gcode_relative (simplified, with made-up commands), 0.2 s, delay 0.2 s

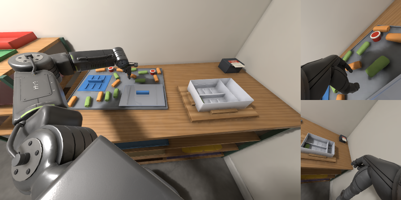R 399 -316 389, 0 0 -100, 100 0 0, 81, tips 13 -10 103, 18 89 104, 3 90 105, -11 90 102, -24 88 86. L 530 477 62, 0 0 -100, -83 -56 0, 19, tips 13 -17 104, 13 -61 105, 5 -36 62, -8 -33 55, -18 -33 50. Base. Head 33 48. Camera 118 43 468, 56 36 -75, 54 -84 0

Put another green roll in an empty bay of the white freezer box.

T2 G91 G1 X11.8 Y-18.4 Z0.4 A0.0 B0.0 C0.0 S19.4
